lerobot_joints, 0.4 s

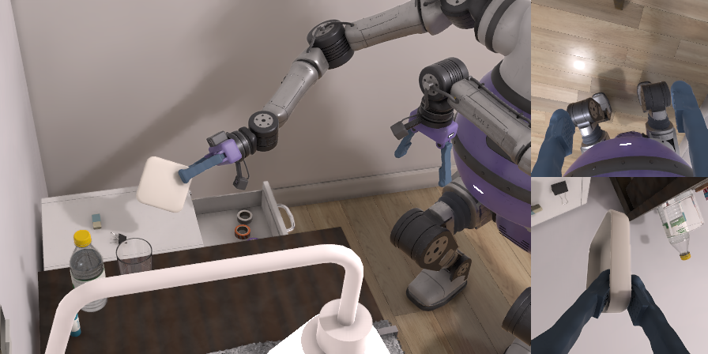R joints 41 49 -54 77 149 25 -42, 716 -420 249, 99 -8 -14, 15 74 65, 7. L joints 87 1 -84 96 88 -96 96, 369 -75 323, 0 0 -100, 0 -100 0, 100. Torso joints 13. Camera 1417 551 1286, -53 -54 -65, -75 66 5
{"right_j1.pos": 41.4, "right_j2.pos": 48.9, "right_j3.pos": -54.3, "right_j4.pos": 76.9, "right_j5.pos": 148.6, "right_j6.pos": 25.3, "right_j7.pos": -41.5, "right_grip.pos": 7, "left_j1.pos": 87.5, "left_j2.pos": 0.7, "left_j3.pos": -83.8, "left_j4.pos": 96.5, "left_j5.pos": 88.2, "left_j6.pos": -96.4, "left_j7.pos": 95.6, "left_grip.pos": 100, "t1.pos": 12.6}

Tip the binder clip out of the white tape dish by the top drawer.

{"right_j1.pos": 40.0, "right_j2.pos": 43.0, "right_j3.pos": -47.6, "right_j4.pos": 70.7, "right_j5.pos": 148.7, "right_j6.pos": 27.0, "right_j7.pos": -32.0, "right_grip.pos": 1, "left_j1.pos": 87.5, "left_j2.pos": 0.7, "left_j3.pos": -83.8, "left_j4.pos": 96.5, "left_j5.pos": 88.2, "left_j6.pos": -96.4, "left_j7.pos": 95.6, "left_grip.pos": 100, "t1.pos": 12.6}
